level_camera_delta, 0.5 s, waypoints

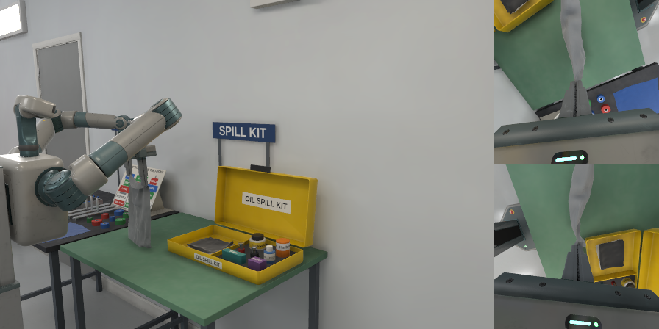R -470 371 1814, 6 100 3, 86 -7 50, 1. L -601 368 2037, 6 100 4, -86 7 -50, 2. Base. Camera 697, 0 16 99, 100 1 0

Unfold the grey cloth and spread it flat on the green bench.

R561457579505481493499 L528456557505481494498 B500500500
